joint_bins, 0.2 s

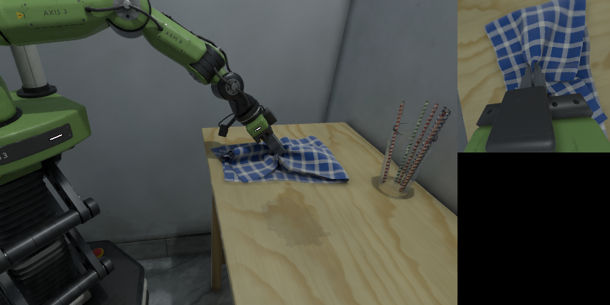R joints -57 77 -20 60 -6 5 24, 479 486 783, 51 39 -76, 61 -79 1, 7. Torso joints 191. Camera 752 -149 1171, -49 71 -51, 81 58 3

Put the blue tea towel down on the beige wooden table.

128 126 128 130 128 126 128 127 128
